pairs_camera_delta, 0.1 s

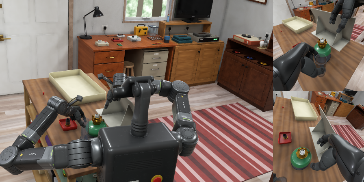R -157 67 1677, -39 82 42, 13 -40 91, 70, tips 15 4 124, 24 89 125, 7 89 125, -10 40 66, -22 39 59. L -273 165 1589, 45 79 42, 6 44 -89, 22, tips 15 -20 124, 16 -71 125, 7 -44 63, -10 -42 56, -22 -41 51. Base. Camera 1049, 10 -90 -42

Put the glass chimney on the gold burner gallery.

R: position x=+38 y=-27 z=-22 rotation rx=+1.7 ry=-7.8 rz=+7.6 thumb thumb_x=+0 thumb_y=+0 thumb_z=+0 index index_x=+0 index_y=+0 index_z=+0 middle middle_x=+0 middle_y=+0 middle_z=+0 ring ring_x=+0 ring_y=+1 ring_z=+0 little little_x=+1 little_y=+0 little_z=-1 | L: position x=+12 y=-52 z=-4 rotation rx=+1.1 ry=+0.2 rz=-0.1 grip=-15 thumb thumb_x=+1 thumb_y=-21 thumb_z=-6 index index_x=+2 index_y=+21 index_z=-6 middle middle_x=+0 middle_y=+0 middle_z=+0 ring ring_x=+1 ring_y=+1 ring_z=+0 little little_x=+0 little_y=+0 little_z=+0 | base forward=+0 left=+0 turn_left=+0.0
